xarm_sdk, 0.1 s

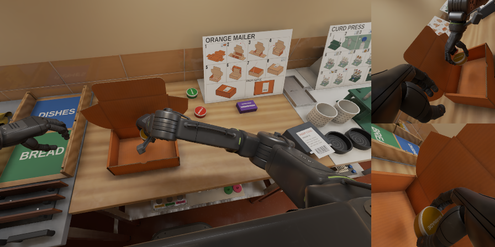R 461 68 120, 10 6 -99, 84 52 12, 49, tips 12 8 105, 20 69 105, 5 71 105, -9 35 48, -18 34 43. L 402 285 234, 15 -14 -98, -66 73 -21, 24, tips 13 -22 104, 17 -58 105, 4 -58 105, -11 -58 102, -23 -60 92. Base. Head -10 54. Camera 125 -11 623, 58 -10 -81, -17 -98 0
right.set_servo_cartesian([461.1, 68.0, 119.5, 173.3, 0.0, 121.7])
right.set_gripper_position(521)
right.move_thumb(12.5, 7.9, 104.6)
right.move_index(20.3, 68.5, 105.3)
right.move_middle(5.0, 71.2, 104.9)
right.move_ring(-8.7, 35.2, 47.5)
right.move_little(-18.1, 34.4, 43.3)
left.set_servo_cartesian([401.9, 284.6, 234.1, -168.1, 0.7, -137.7])
left.set_gripper_position(249)
left.move_thumb(12.9, -21.5, 104.0)
left.move_index(17.3, -57.8, 105.0)
left.move_middle(3.6, -57.7, 105.4)
left.move_ring(-10.7, -58.0, 102.3)
left.move_little(-23.2, -60.0, 92.1)
base.move(0.0, 0.0, 0.0)
head.move(-10.0, 54.0)

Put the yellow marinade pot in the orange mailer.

right.set_servo_cartesian([466.2, 142.4, 116.1, 172.9, -0.2, 124.2])
right.set_gripper_position(366)
right.move_thumb(13.5, 31.7, 100.5)
right.move_index(18.9, 56.1, 103.2)
right.move_middle(4.9, 59.6, 102.9)
right.move_ring(-8.8, 35.4, 47.2)
right.move_little(-17.5, 33.7, 43.2)
left.set_servo_cartesian([401.9, 284.4, 234.3, -168.1, 0.7, -137.7])
left.set_gripper_position(250)
left.move_thumb(13.0, -21.3, 104.1)
left.move_little(-23.2, -60.2, 92.1)
base.move(-0.1, 0.1, 0.0)
